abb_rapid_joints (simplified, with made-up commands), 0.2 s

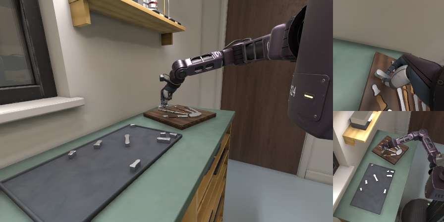R joints 91 74 -104 99 51 -61 89, 524 -409 82, 12 12 -98, 69 -72 0, 2, tips 13 29 104, 13 51 105, 6 37 58, -9 34 52, -18 34 47. Torso joints 629. Base. Camera 229 302 260, 35 -90 -26, -93 -36 -2
MoveAbsJ [91.2,73.6,-104.1,98.8,51.3,-60.8,88.7], v10, fine, tool0;
g_MoveTo 2.5;
Set_thumb [12.7,28.6,104.1];
Set_index [13.1,50.5,104.9];
Set_middle [5.7,36.8,58.5];
Set_ring [-8.7,34.3,51.9];
Set_little [-18.0,33.8,46.7];
Set_torso [629.3];
Set_base [0.0,0.0,0.0];

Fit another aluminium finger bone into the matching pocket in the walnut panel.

MoveAbsJ [91.5,71.4,-104.7,95.9,49.7,-70.8,103.2], v150, fine, tool0;
g_MoveTo 0.5;
Set_thumb [12.9,31.8,103.9];
Set_index [13.4,47.1,103.9];
Set_middle [5.6,36.6,58.7];
Set_ring [-8.9,34.6,51.9];
Set_little [-17.7,33.8,46.6];
Set_base [0.0,0.1,0.0];
